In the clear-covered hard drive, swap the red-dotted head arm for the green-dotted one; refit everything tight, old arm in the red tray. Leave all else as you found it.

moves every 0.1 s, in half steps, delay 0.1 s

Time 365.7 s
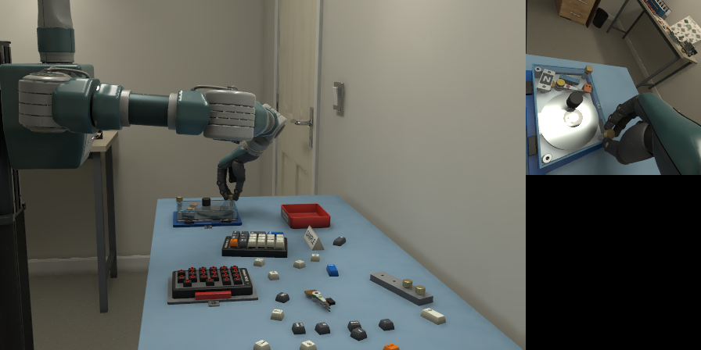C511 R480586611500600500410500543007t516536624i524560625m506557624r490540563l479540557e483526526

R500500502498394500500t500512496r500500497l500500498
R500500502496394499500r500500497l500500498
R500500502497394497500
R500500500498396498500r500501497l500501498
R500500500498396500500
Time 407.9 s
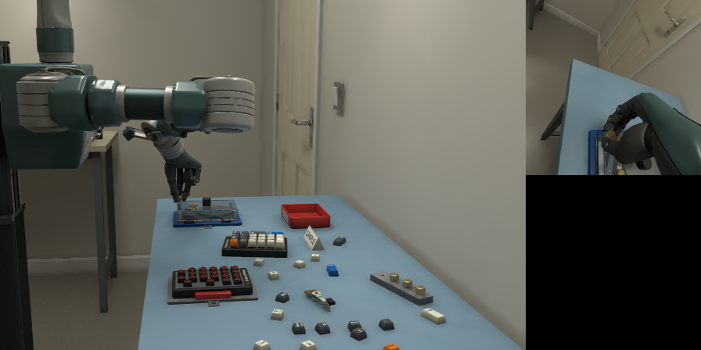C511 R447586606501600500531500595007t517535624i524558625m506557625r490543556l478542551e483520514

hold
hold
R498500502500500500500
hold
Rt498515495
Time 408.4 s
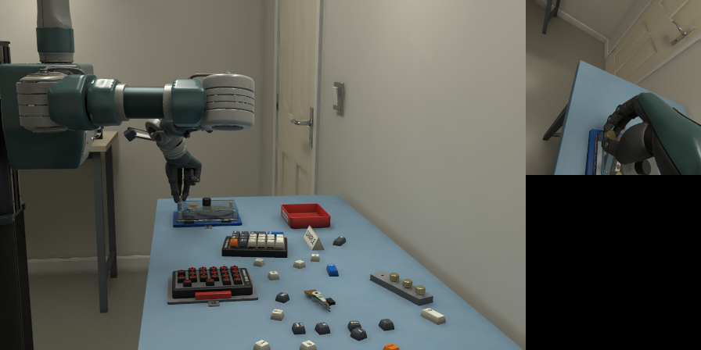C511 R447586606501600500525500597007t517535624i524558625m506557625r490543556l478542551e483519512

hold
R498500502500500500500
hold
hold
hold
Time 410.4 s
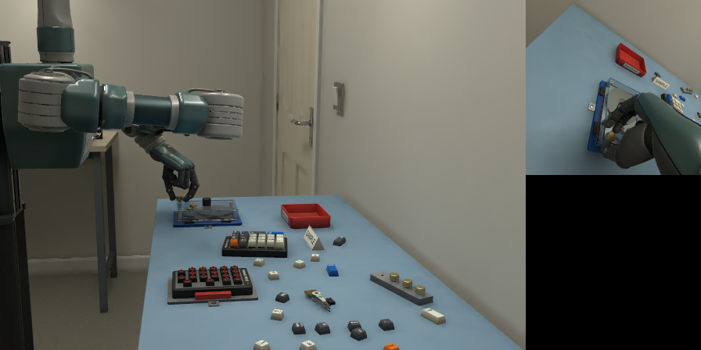C511 R447585607500600501597501476021t515528625i524565625m507565625r490540565l479538558e477528549

R500498500500610500500r500500501l500501501e478468546
R500498500500608500500e486488528
R498500500500608500500l500501501e493506513
R498500500500608500500
R498498500502608500500
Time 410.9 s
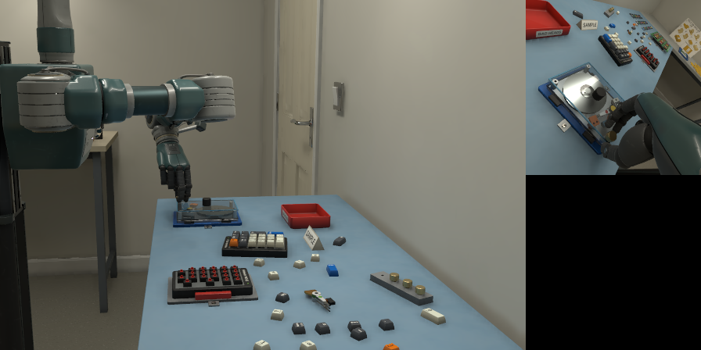C511 R447585607500600500530500405021t515528625i524565625m507565625r490540566l478539559e472520560

R500500498502606500500
R500500498502606500500
R498500498500608500500
R498500498500608500500
R498500498502606498500
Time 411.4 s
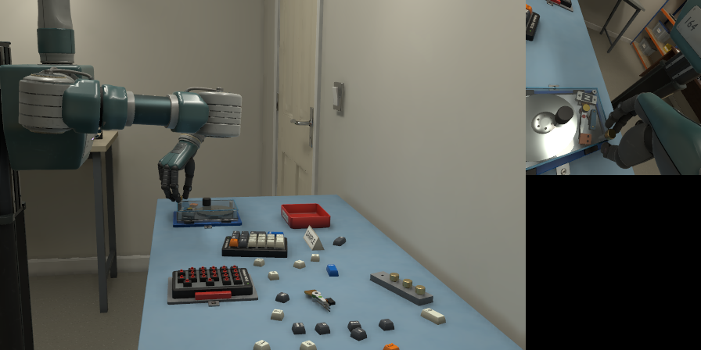C511 R447585607500600500428500430021t515528625i524565625m507565625r490540566l478539559e477529548

R497500497502606498500
R497500497502608500500
R497500497502608500500
R497500497502606500500
R496502499502606498500
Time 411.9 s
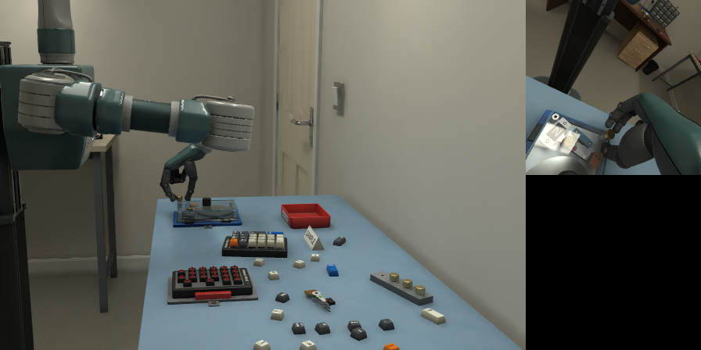C511 R447585607500600500401500514021t515528625i524565625m507565625r490540566l478539559e482531529

R496502499502604498500
R496500499502586500500
R496502499502560500500e499484459
R496502501502532500500
hold
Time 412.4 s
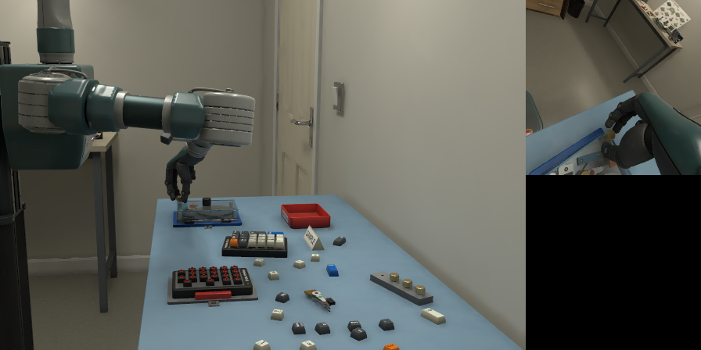C511 R447586606500600500438500578021t514529625i524565625m507565625r490540566l478539559e483526510

hold
Rt501501499
Rt501505499i500497500m500497500
R498502502500498498500t501506500i500495500m500495500
R498502502498496498500t500504500i500495500
R498502502498494500500t500504500i500495500m500495500
R498502502500490500500t500505500i500495500m500495500
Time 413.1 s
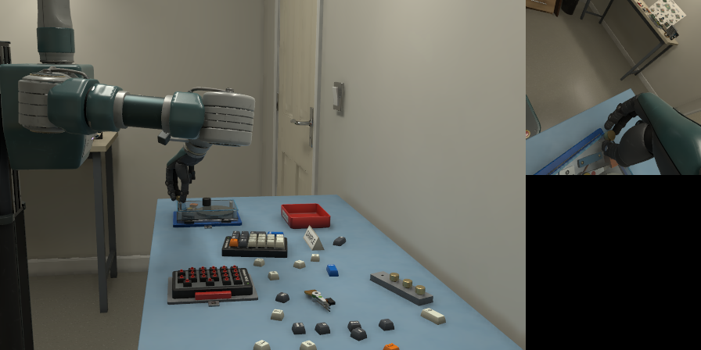C511 R447586606500600500438500578013t515532624i524560625m507560625r490540566l478539559e483526510

R498502502500484500500i500494500m500495500
R498502502500476500500t500502499i499498499m500499499
R500502502500458500500t500508497i499497498m499496497r500500498l501500499
R500504502500440500500t500513495i498495497m499494496r500500497l501500497
R500502502498420500500t500514495i498493497
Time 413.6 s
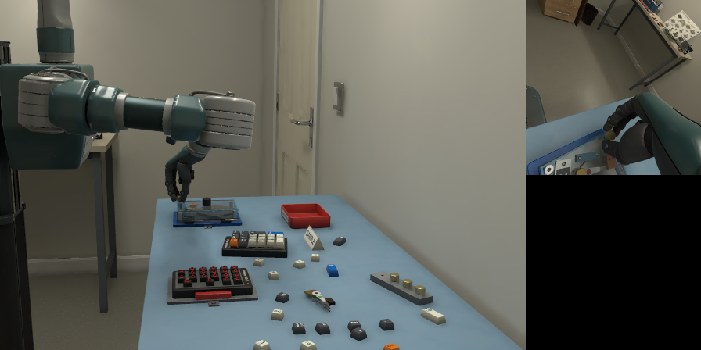C511 R447586606500600500420500560008t516534624i524558625m506558625r490540565l479539559e483530515

R499502504498404498500r500500497
R499500504500398500500i499492497m500493497r500500497l501500498
R499500504500398500500t499511496l501501498
R499500504498398500500r500500497l500501498
R500500502498398500500l500500498
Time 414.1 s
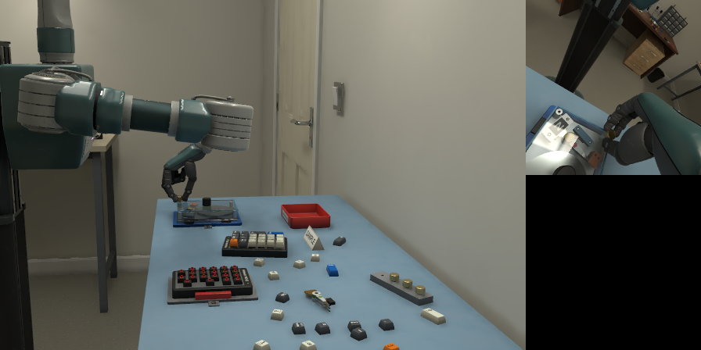C511 R447586607500600501401500485007t516536624i524558625m506558625r490540561l479539555e481531534

R500500502498398498500t498512496i498491497m500494498r500501497l500500498
R500500502498398498500
R502500502498398498500
R502500502498398498500r500501498l500501499
R500500500500398498500
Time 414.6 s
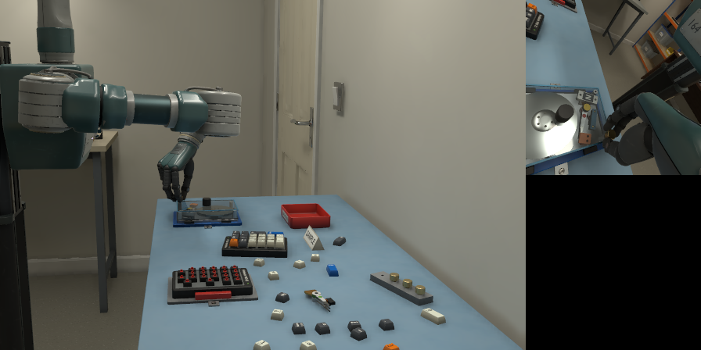C511 R447586607499600500463500407007t515536624i524558625m506558625r490541558l479540552e474526556

R502500500500398498500
R502500500500398498500i498493498m500493497r499501499l500501499
R500500500500398498500e496472507
R500500500500398498500e503488497
R500500500500398498500e510500484
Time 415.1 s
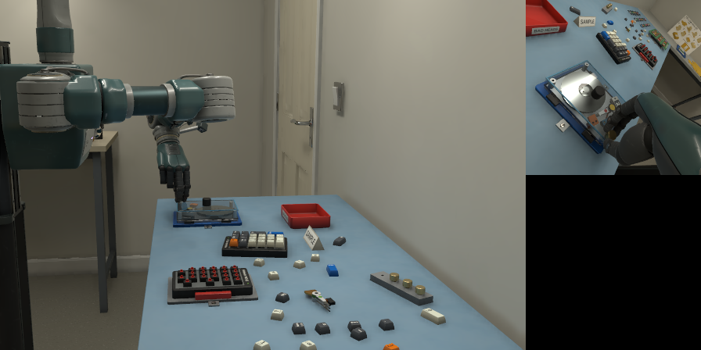C511 R446586607499600500546501411007t514535624i524556625m506558625r490542556l478542551e472520560

R500500500500398498500
R500500500500398500500t503513496i499496498r500501500
R498500500500398500500
R498500500500398500500
R498500500500398500500
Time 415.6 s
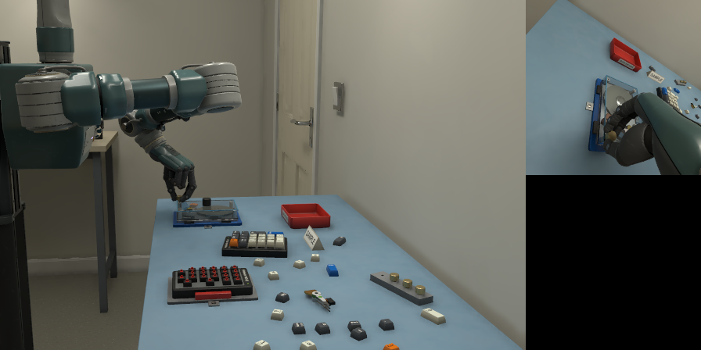C511 R446586607500600500600500496007t514534624i523556625m506558625r490543556l478542551e476510550

R498500498500398500500e541570384
R498498498500398500500e539650353
R500500498502402502500e523586364
R498498500502408500500
R498498502502418500500
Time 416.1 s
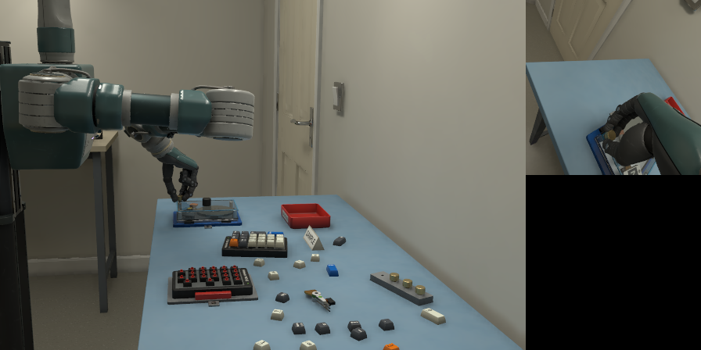C511 R447586606500600499569501572007t515534624i524557625m506557625r490543556l478542551e483525525

R500496502502438500500
R500496502502460500500
R500496502500480502500
R498496502500494502500
R498494502
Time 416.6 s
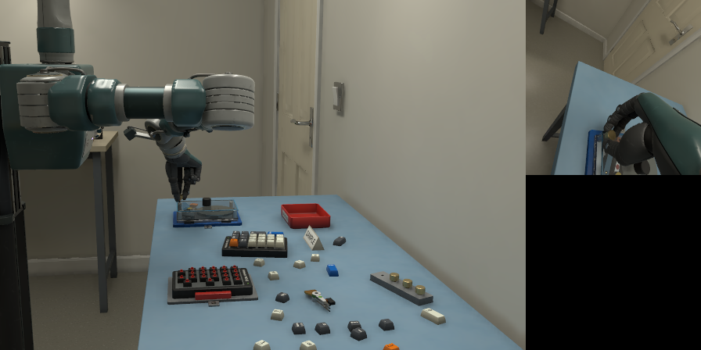C511 R447585606501600500526500597007t515535624i524557625m506557625r490543556l478542551e483518512

R498492502
hold
hold
hold
R498496502
R498490502
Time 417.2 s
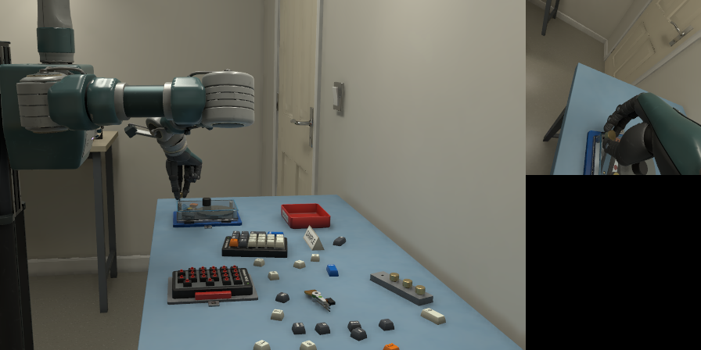C511 R447584606500600500526500597007t515535624i524557625m506557625r490543556l478542551e483517512

R500474498500502500500
R506458491500504500500
R532464466500514500500
R560480437500524500500
R579492419500528500500
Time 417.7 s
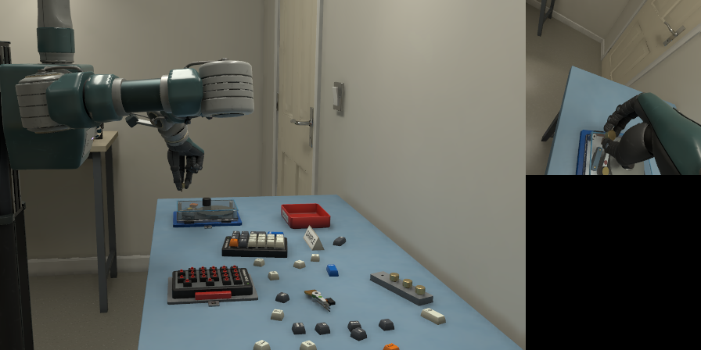C511 R452576601500600500533500594007t515535624i524557625m506557625r490543556l478542551e481512501

R582496413500530500500t500513496m499493497
R584498413498530500500
R583500415498530500500
R583500415500528500500
R583500415500528500500
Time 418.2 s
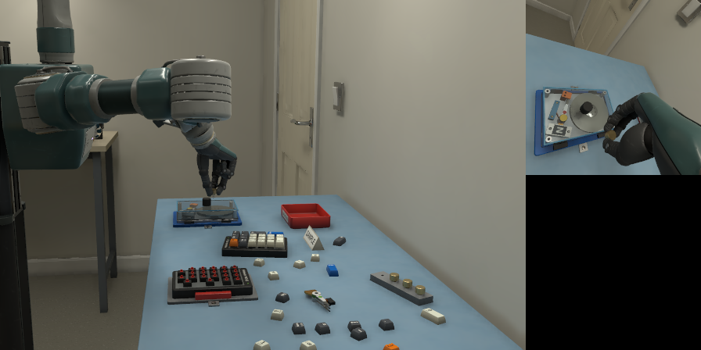C511 R473576579500600500555500583007t515535624i524557625m506557625r490543556l478542551e473512477

R584500413498530500500
R583498415498530500500e452498439
R583498415500530500500e455498452
R585498416500530498500e458502456
R586500414498528498500e463504462
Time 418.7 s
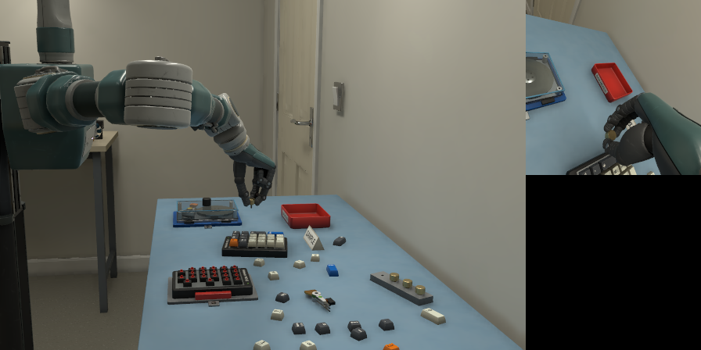C511 R499576553499600501578500563007t515535624i524557625m506557625r490543556l478542551e457513457

R584500413498528500500
R584500413500530500500
R584498413500530498500
R584498413498530498500
R584498413498530500500
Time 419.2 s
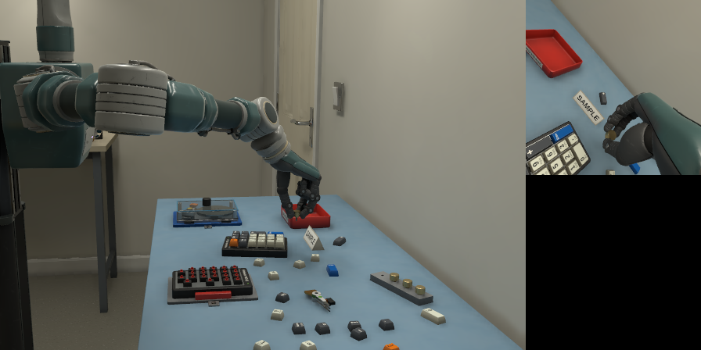C511 R521576531500600501591500542007t515535624i524557625m506557625r490543556l478542551e452514452

R585498416500530500500
R585498416500528500500e509496508
R586498414498528498500e516498514
R581500415498530498500e523502519
R566520430498526500500e524506521
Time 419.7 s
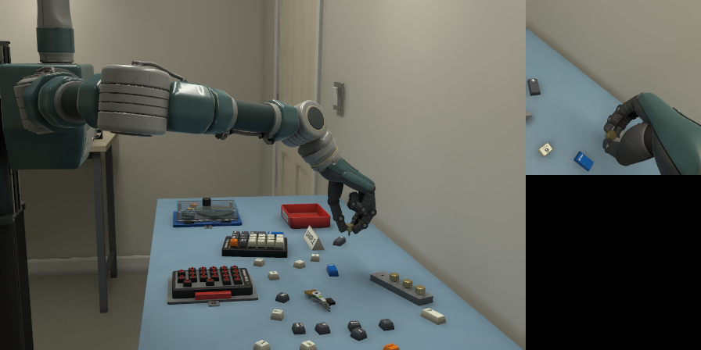C511 R544576507500600501599500516007t515535624i524557625m506557625r490543556l478542551e453514453

R549542451498522500500
R525550477498514498500
R506546493t499513496i499495499m500493496
R496526501
R495508503
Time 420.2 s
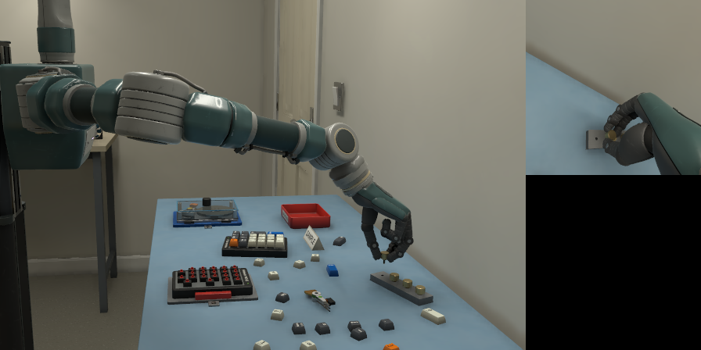C511 R556586495500600500600500499007t515535624i524557625m506557625r490543556l478542551e458517457

hold
hold
hold
hold
hold
R497496503
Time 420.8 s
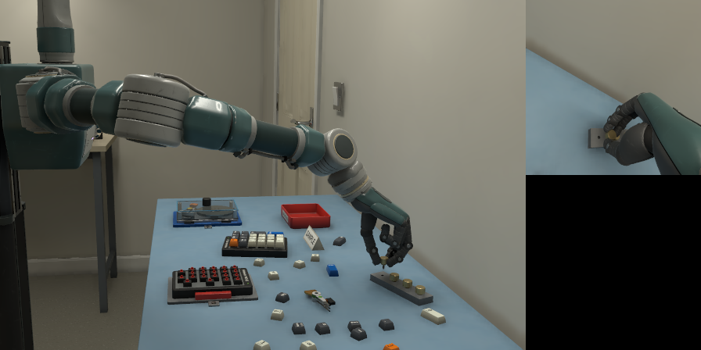C511 R556587496500600500600500500007t514535624i524557625m506558625r490543556l478542551e458518457

hold
hold
Rt501512496
hold
R497500503
R497504505
